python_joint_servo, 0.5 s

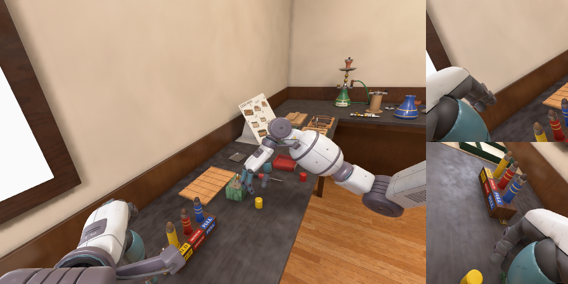R joints 45 32 -2 113 -117 97 147, 638 -273 84, 0 -1 -100, 52 85 -1, 42, tips 21 27 153, 34 89 155, 9 89 155. L joints 54 70 -23 130 63 -45 34, 647 228 265, 27 -37 -89, -86 32 -40, 119, tips 22 14 152, 30 -130 154, 6 -130 154. Torso joints 440. Base. Camera 327 346 592, 59 -70 -40, -79 -61 -10
right.servo_j([0.792, 0.566, -0.029, 1.973, -2.034, 1.686, 2.569])
right.gripper.move(0.042)
right.move_thumb(0.021, 0.027, 0.153)
right.move_index(0.034, 0.089, 0.155)
right.move_middle(0.009, 0.089, 0.155)
left.servo_j([0.944, 1.230, -0.406, 2.273, 1.099, -0.779, 0.587])
left.gripper.move(0.119)
left.move_thumb(0.022, 0.014, 0.152)
left.move_index(0.030, -0.130, 0.154)
left.move_middle(0.006, -0.130, 0.154)
torso.move(0.440)
base.move(0.000, 0.000, 0.000)

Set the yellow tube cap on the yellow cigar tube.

right.servo_j([0.738, 0.542, -0.018, 2.032, -2.157, 1.641, 2.721])
right.move_thumb(0.021, 0.028, 0.153)
right.move_middle(0.009, 0.090, 0.154)
left.servo_j([0.944, 1.230, -0.406, 2.273, 1.098, -0.780, 0.588])
